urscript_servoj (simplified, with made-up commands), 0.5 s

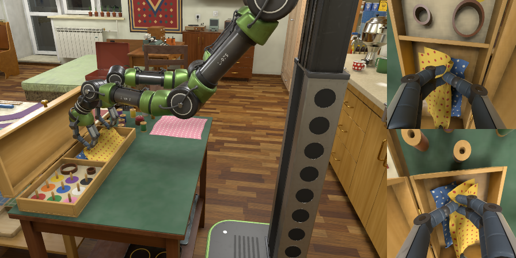R joints -13 31 64 -10 -57 -164, 709 -94 841, -1 1 -100, -100 1 1, 0, tips 0 4 141, 12 16 144, -12 14 146. L joints -13 32 63 -9 -56 -166, 712 96 840, -1 0 -100, 100 -1 -1, 0, tips 0 -6 140, 12 -17 145, -12 -16 145. Torso joints 632. Base. Camera 177 1028 1371, 11 -90 -42, -99 -13 1
right: servoj([-0.2234, 0.5416, 1.1223, -0.1751, -0.9895, -2.8577])
right: rq_move(255)
right: set_thumb([0.000, 0.004, 0.141])
right: set_index([0.012, 0.016, 0.144])
right: set_middle([-0.012, 0.014, 0.146])
left: servoj([-0.2192, 0.5505, 1.1052, -0.1605, -0.9771, -2.8909])
left: rq_move(255)
left: set_thumb([0.000, -0.006, 0.140])
left: set_index([0.012, -0.017, 0.145])
left: set_middle([-0.012, -0.016, 0.145])
set_torso([0.632])
set_base([0.000, 0.000, 0.0000])

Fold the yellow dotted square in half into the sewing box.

right: servoj([-0.2140, 0.6453, 0.8523, -0.1929, -0.8200, -2.8301])
right: set_thumb([0.000, 0.024, 0.127])
right: set_index([0.012, 0.001, 0.138])
right: set_middle([-0.012, -0.011, 0.134])
left: servoj([-0.2098, 0.6633, 0.8176, -0.1781, -0.7986, -2.8639])
left: set_thumb([0.000, -0.025, 0.125])
left: set_index([0.012, 0.002, 0.137])
left: set_middle([-0.012, 0.001, 0.138])
